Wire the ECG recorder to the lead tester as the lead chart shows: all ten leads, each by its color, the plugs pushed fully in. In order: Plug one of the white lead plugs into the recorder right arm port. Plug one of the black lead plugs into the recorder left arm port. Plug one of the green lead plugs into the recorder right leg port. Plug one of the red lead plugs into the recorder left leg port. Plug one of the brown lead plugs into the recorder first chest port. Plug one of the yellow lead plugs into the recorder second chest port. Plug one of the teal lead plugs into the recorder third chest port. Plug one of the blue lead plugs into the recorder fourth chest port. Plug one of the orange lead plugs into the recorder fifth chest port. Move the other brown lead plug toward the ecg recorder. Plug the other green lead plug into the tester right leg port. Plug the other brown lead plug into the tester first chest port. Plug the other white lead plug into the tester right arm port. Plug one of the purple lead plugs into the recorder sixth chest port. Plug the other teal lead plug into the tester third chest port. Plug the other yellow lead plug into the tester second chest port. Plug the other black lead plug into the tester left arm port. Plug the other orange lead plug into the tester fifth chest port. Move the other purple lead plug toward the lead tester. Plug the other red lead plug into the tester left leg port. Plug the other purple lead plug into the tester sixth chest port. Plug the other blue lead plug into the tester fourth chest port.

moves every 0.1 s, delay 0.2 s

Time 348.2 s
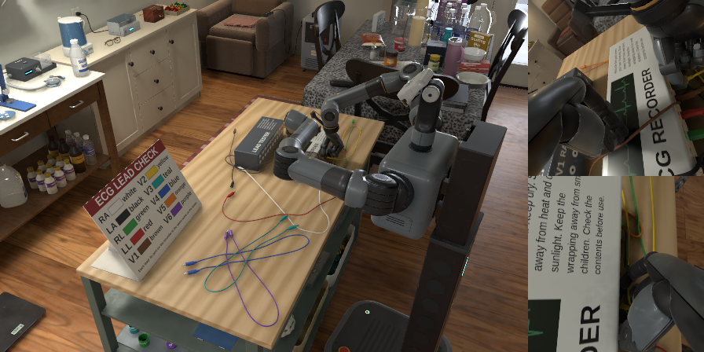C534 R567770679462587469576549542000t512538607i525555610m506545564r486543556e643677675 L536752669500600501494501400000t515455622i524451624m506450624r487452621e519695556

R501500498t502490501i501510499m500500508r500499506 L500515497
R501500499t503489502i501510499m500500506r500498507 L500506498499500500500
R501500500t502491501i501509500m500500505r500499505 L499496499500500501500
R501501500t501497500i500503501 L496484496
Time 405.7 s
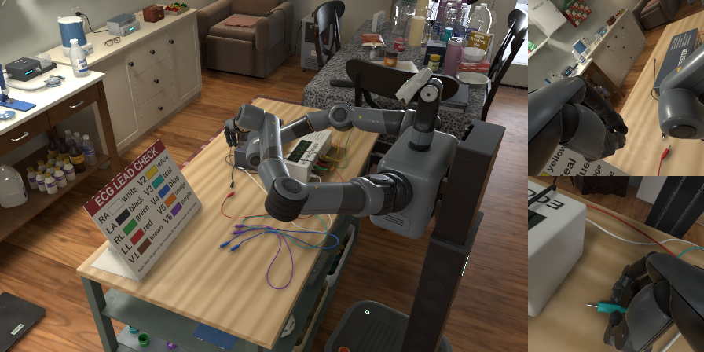C534 R521778630505594532588511455001t517532608i525556610m506544575r487540566e572696633 L479704603492598518542519411000t516459622i524448625m506449625r487448621e515677486

Rt503518491i499484489m500500497
Ri499485490m500500497r500500497
Rt504516492m500500497r500500497
Rt504513494i499488492m500500497
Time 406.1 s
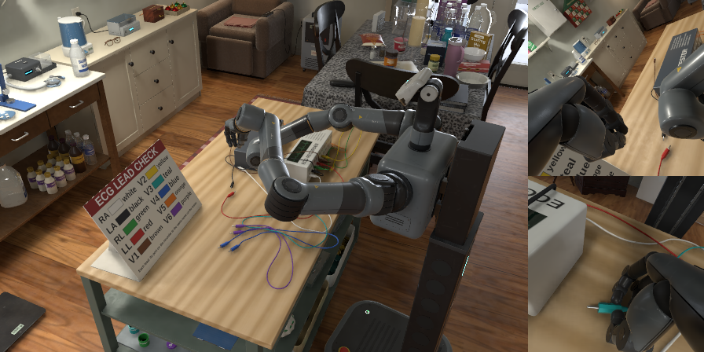C534 R521778630505594532588511455000t516534607i525554608m506544572r487540564e572697633 L479704603492598518542519411000t516459622i524448625m506449625r487448621e515677486

Rt503508497i499491496m500500497r500500497
Rt503507497i499493496m500500497
Rt503509496i499491495m500500497r500501497
Rt503511496i499489494m500500497
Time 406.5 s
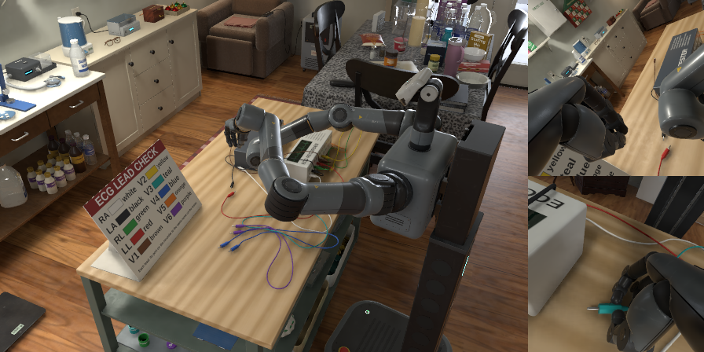C534 R521778630505594532588511455000t515535607i525554608m506544569r487540561e572697633 L479704603492598518542519411000t516459622i524448625m506449625r487448621e515677486

Rt504513494i499488492m500500497
Rt504514493i499486491m500501498r500501499
R500500501t505517492i499484490
R500487501500499500500m500501499r500501499
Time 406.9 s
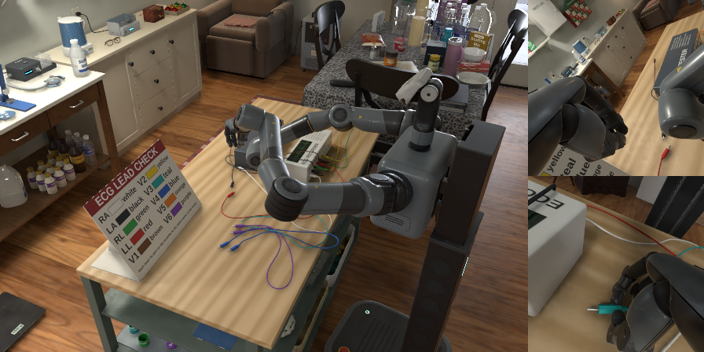C534 R521778630505594532588511455000t515534607i525554609m506544565r487541558e572696633 L479704603492598518542519411000t516459622i524448625m506449625r487448621e515677486

R500470500500498500500t505516492i499485490r500501499
R501453500500492503500t504511495i499489493r500501499
R502443500500486505500t503508497i499493495
R509440507500481507500t503509496i499491494
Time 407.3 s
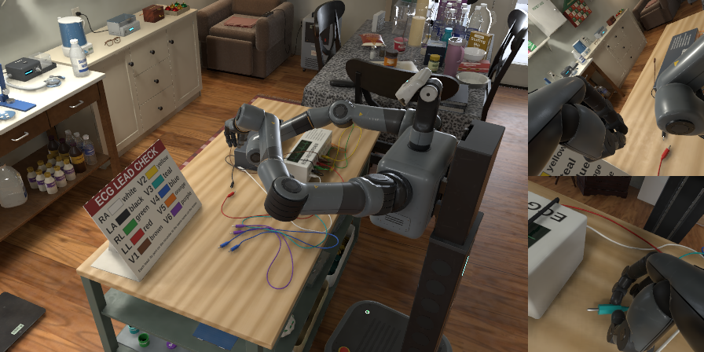C534 R521772631505595532589511456000t515535607i525554609m506545563r486542557e572692634 L479704603492598518542519411000t516459622i524448625m506449625r487448621e515677486

R518444516500478507500t504511495i499489493 L501500501
R530456528499476508500t504513494i499488492e546445529 L509503510
R541472539498475508500t504515493i499486491 L520507522500501500500
R549484546497474508500t505516492i499485490 L530513534499504500500
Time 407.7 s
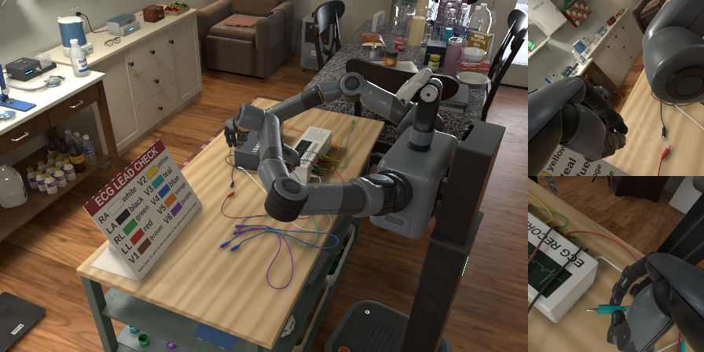C534 R525747633486594531596520481000t515534607i525554609m506545563r486543556e582667642 L479704603492598518542519411000t516459622i524448625m506449625r487448621e514677486

R552491549496473508500t505517491i499484489 L537518543497506499500
R551496549495473507500 L540520547496508499500e489504541
R551500549494473506500 L541521547497510499500
R549503546494475505500 L542521547497511499500
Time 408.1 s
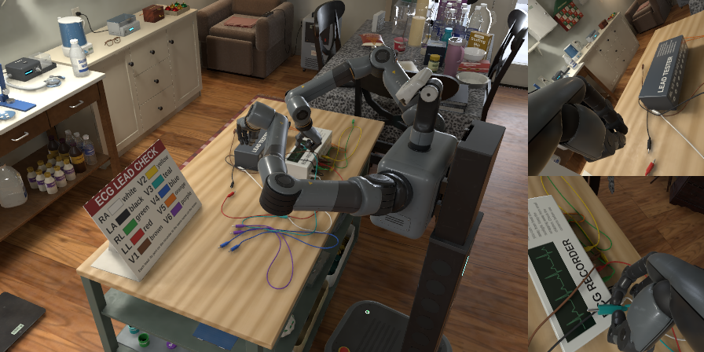C534 R543739651463591517592534518000t515535607i525554609m506545563r486543556e612653659 L491710617494599516537517409000t516459622i524448625m506449625r487448621e510679497

R547507544495477504500 L542522547496511499500
R543513542495480504500 L541523547496511499500
R540520538494482503500 L540524547496511499500e507507552
R530527528496485502500e538525497 L540525547497511500500e513506553
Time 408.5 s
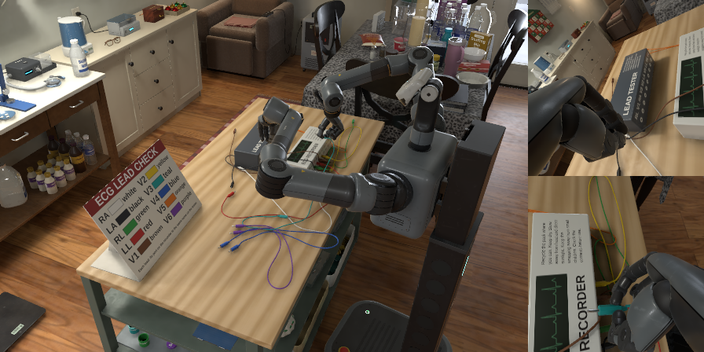C534 R564740670453588492576545547000t514535607i525554609m506545563r486543556e649660669 L509719638498599510522511403000t516459622i524448625m506449625r487448621e508682519

R519531518497489501500 L539527546497511500500e517510554
R509522509 L536530544497510500500e521513552
R502508503500499500500t506515492i499486490 L532532542497509500500e524516547
L525531535498507500500e524516540
